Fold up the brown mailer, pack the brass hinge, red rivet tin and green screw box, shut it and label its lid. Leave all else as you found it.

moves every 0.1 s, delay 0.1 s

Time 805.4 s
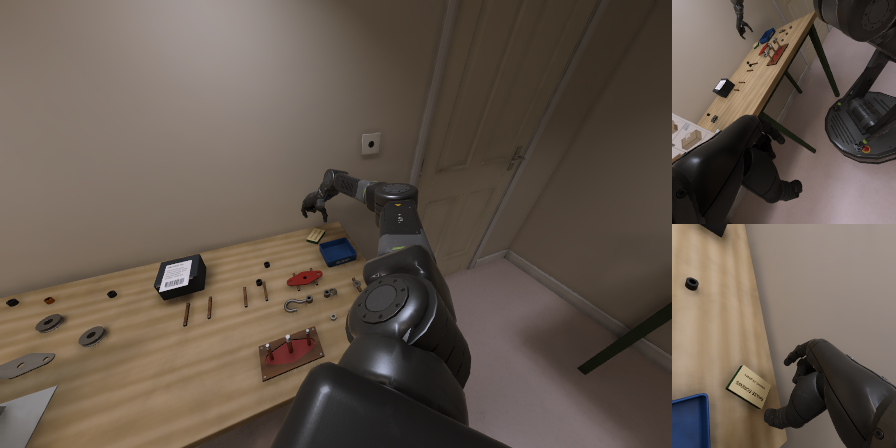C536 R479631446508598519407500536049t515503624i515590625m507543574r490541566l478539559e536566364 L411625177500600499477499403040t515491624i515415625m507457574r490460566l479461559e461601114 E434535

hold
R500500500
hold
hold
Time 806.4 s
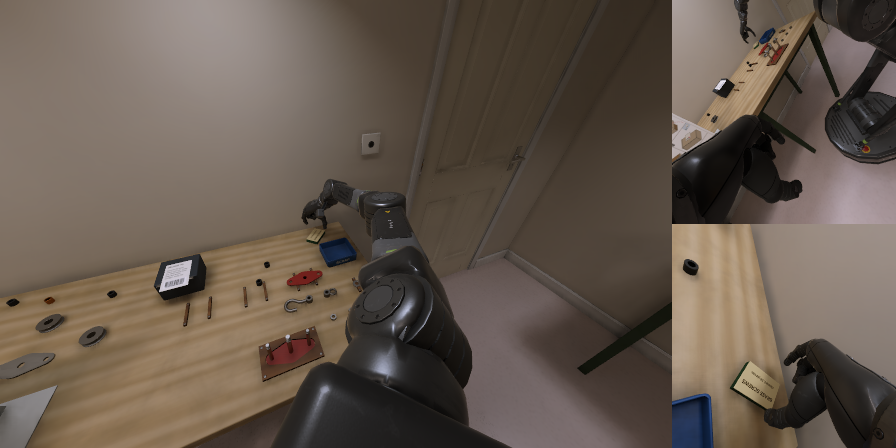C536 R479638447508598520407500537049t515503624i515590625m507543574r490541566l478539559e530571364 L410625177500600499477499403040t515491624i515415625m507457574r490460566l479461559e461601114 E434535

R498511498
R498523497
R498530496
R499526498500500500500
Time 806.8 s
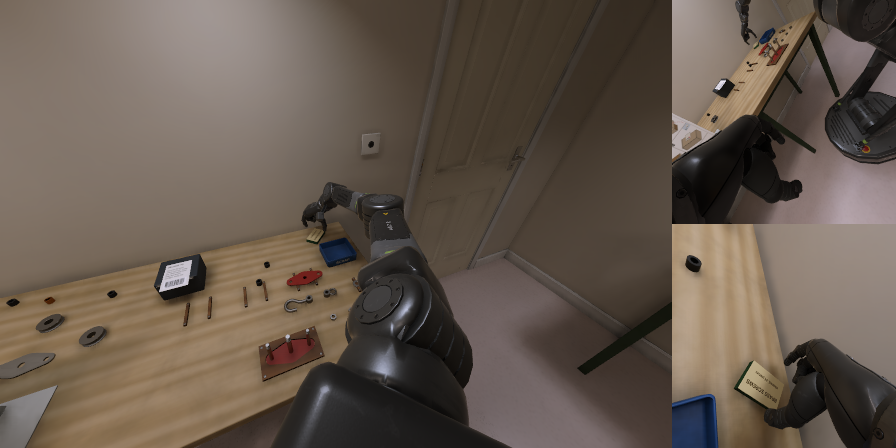C536 R478643446508598519407500536049t515503624i515590625m507543574r490541566l478539559e529574364 L410625177500600499477499403040t515491624i515415625m507457574r490460566l479461559e461601114 E434535

R499519499
R499512499
R500505499
hold
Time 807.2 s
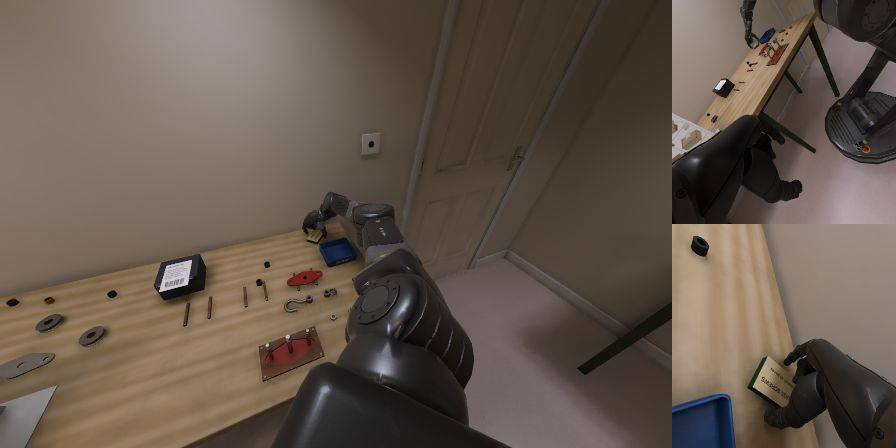C536 R478651446508598519407500536049t515503624i515590625m507543574r490541566l478539559e525579363 L411625177500600499477499403040t515491624i515415625m507457574r490460566l479461559e461601114 E434535

hold
R499499500
hold
hold
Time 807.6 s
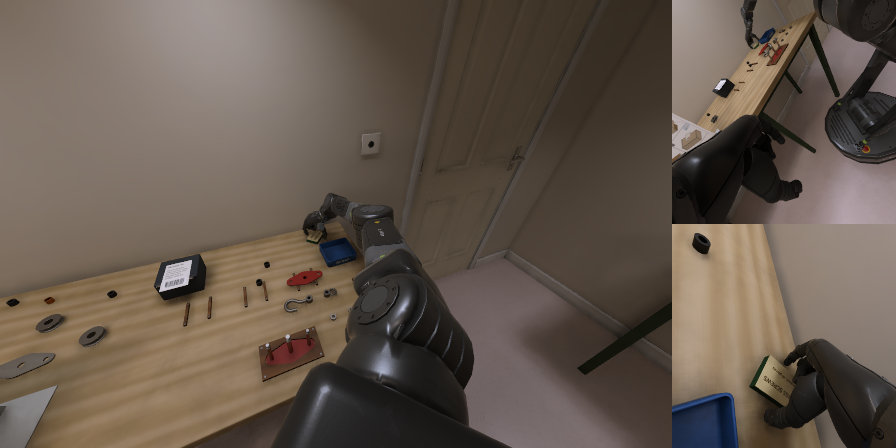C536 R478652446508598519407500536049t515503624i515590625m507543574r490541566l478539559e524579363 L410625177500600499477499403040t515491624i515415625m507457574r490460566l479461559e461601114 E434535

hold
Rt500505500i500495500
hold
Rt501505500
Rt501505500i500495500
Rt500504500i500495500
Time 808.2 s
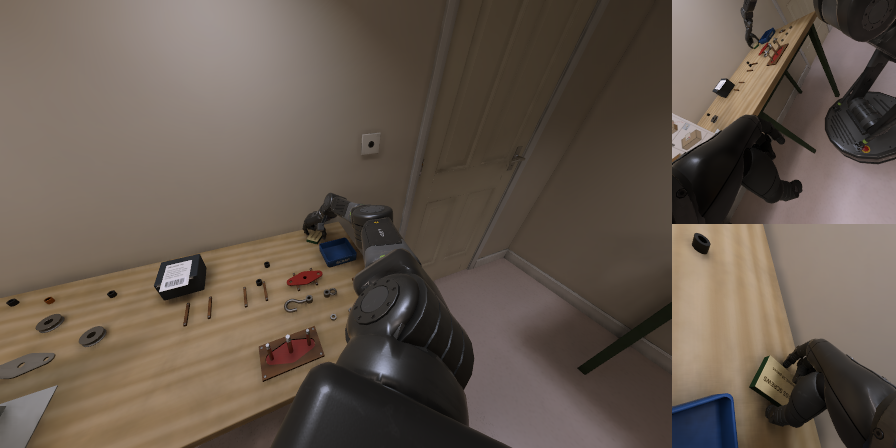C536 R478652446508598519407500536041t515508624i515585625m507543574r490541566l478539559e524579363 L411625177500600499477499403040t515491624i515415625m507457574r490460566l479461559e461601114 E434535

Rt500504500i500495500
Rt500504500i500495500
Ri500495500
Rt500504500i500495500
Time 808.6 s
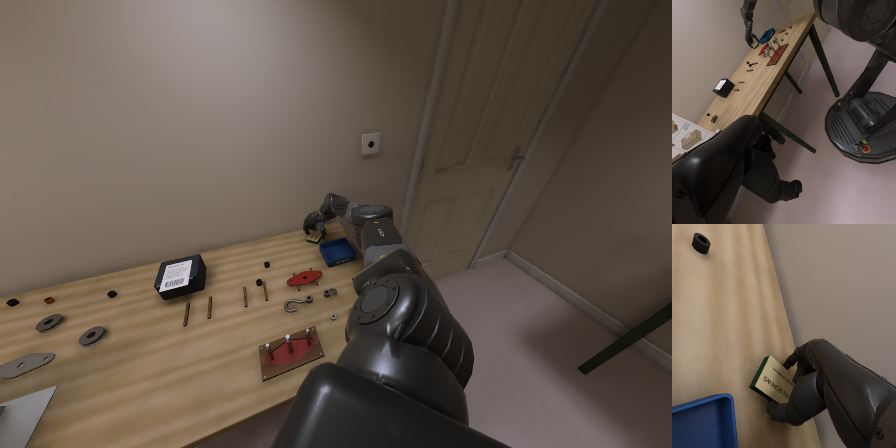C536 R478652446508598519407500536033t515513624i515579626m507543574r490541566l478539559e524579363 L411625177500600499477499403040t515491624i515415625m507457574r490460566l479461559e461601114 E434535

Rt500501500i500499500
Rt500505500i500495499m500500499r500500499l501500499
Rt501510499i501490498m500500497r500500497l501500497
Rt501513499i501487498
Rm500500497r500500497l501500497
Rt501514498i501487498m500500497r500500497l501501498
Rm500500497l501501498
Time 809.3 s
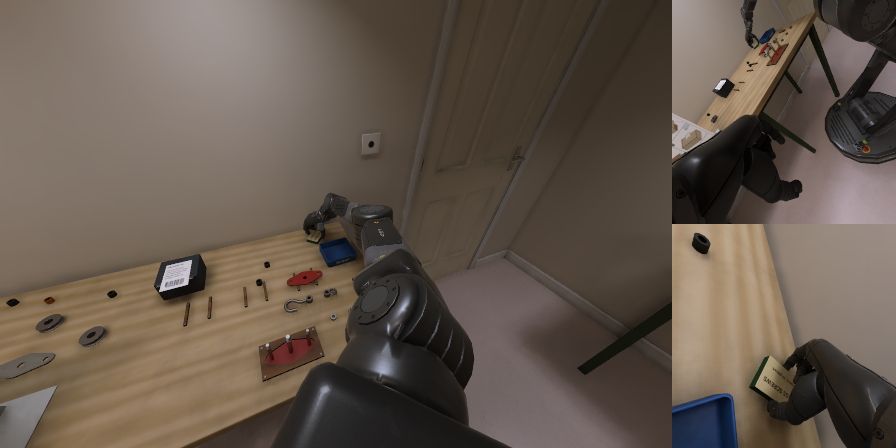C536 R478652446508598519407500536031t515514624i515576625m507543570r490540562l479539556e524579362 L411625177500600499477499403040t515491624i515415625m507457574r490460566l479461559e461601114 E434535

Rm500500497r500500497l500500498
hold
Rm500500497r500501497l500500498
hold
Rm500500497r500501498l500501498
hold
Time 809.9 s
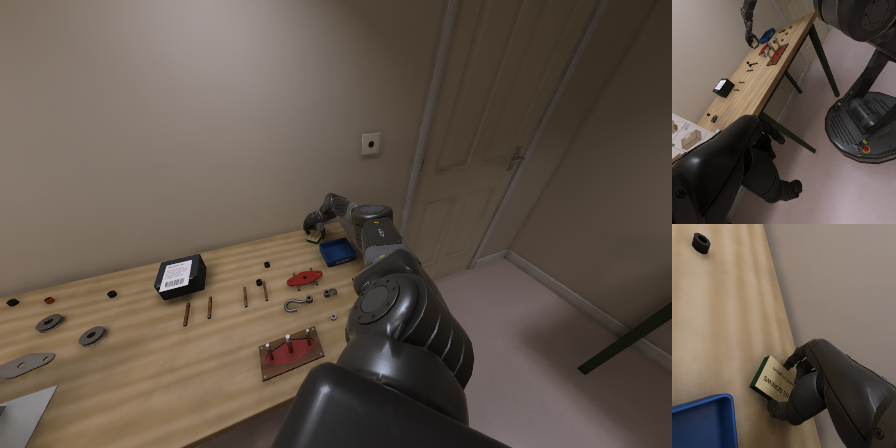C536 R478652446508598519407500536030t515515624i515576625m507544564r491541557l479540552e524579362 L411625177500600499477499403040t515491624i515415625m507457574r490460566l479461559e461601114 E434535

R500498499t500513498m500501498r499501498l500501499
hold
hold
hold
R499493500
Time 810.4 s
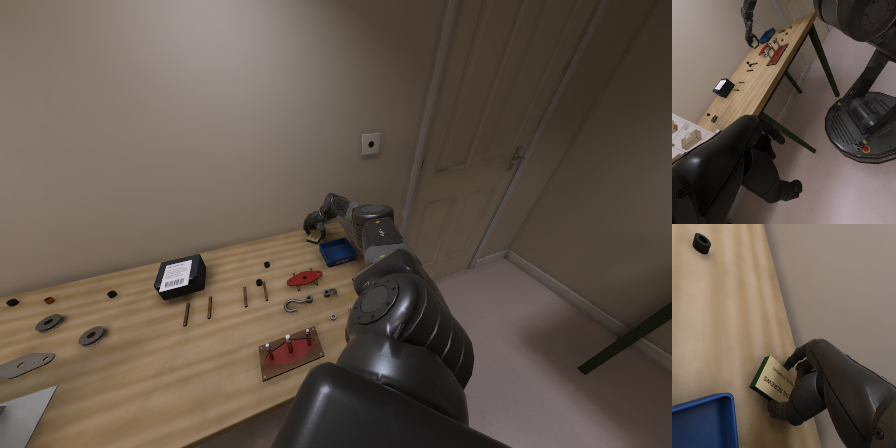C536 R479652446508598519407500536031t515515624i515576625m507545563r490542556l478541551e524579362 L410625177500600499477499403040t515491624i515415625m507457574r490460566l479461559e461601114 E434535

R499484500
R499466499
R499450498
R499439496500499500500
